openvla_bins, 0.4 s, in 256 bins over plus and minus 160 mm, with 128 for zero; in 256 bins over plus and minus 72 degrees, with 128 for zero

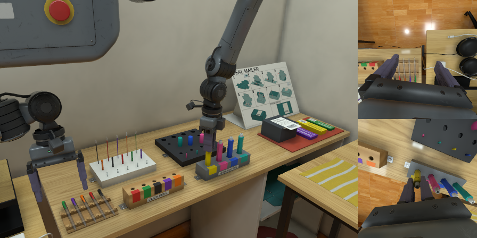R 107 97 1038, -2 92 40, 45 -35 82, 19. L -285 172 719, 13 97 22, -93 19 -32, 94. Base. Camera 624, 2 -91 -40

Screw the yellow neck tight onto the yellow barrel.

128 128 129 127 166 145 25 128 128 128 128 128 128 255 128 128 128
